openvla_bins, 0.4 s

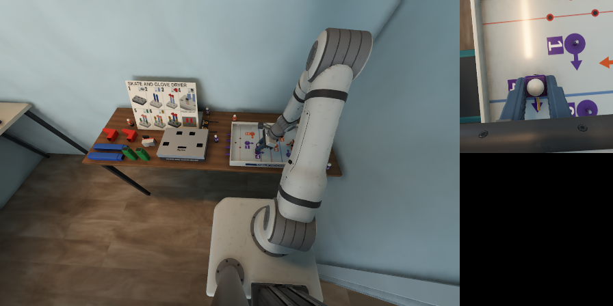R 163 -36 866, -42 46 78, 5 -85 53, 23. Base. Head 3 58. Camera 1584, 0 -53 -85

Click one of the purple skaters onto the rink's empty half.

131 132 129 128 127 127 0 128 128 128 128 128
